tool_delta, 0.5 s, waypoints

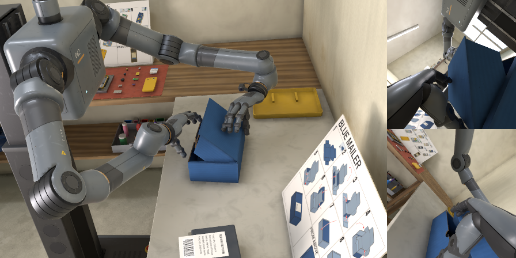R -97 791 1150, 41 84 35, 23 -46 86, 96, tips 17 -13 122, 29 106 124, 6 107 125, -18 108 120. L 65 785 1159, -23 80 -56, 55 58 60, 96, tips 17 13 122, 29 -107 123, 6 -107 124, -18 -107 121. Base. Camera 1686, -5 55 83, 100 10 0

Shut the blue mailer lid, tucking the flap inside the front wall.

R518487517501500500500t500500500i500500500m500500500r501499501 L506502509482499518500t500500500i501495497m500501500r500500500 B500500500
